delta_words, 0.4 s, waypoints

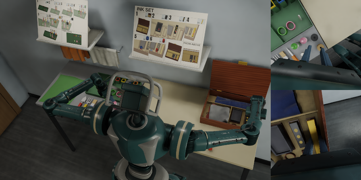R 525 1478 936, 11 99 -4, 91 -12 -39, 20. L -354 1331 1114, 25 97 4, 37 -5 -93, 31. Base. Camera 1512, -11 75 65, 99 15 0

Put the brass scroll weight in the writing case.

R down 4 tipaway 0 close 19 L right 0 tipaway 0 B500500500
